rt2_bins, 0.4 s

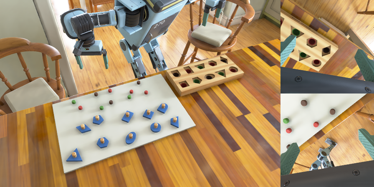R 244 -640 185, 9 1 -100, -74 -67 -8, 110. L 432 -9 250, 0 0 -100, 0 100 0, 110. Base. Camera 951 -1018 853, -49 46 -74, 69 73 0

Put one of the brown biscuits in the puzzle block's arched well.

0 131 120 110 133 135 56 0 128 128 128 128 128 128 0 128 128 128
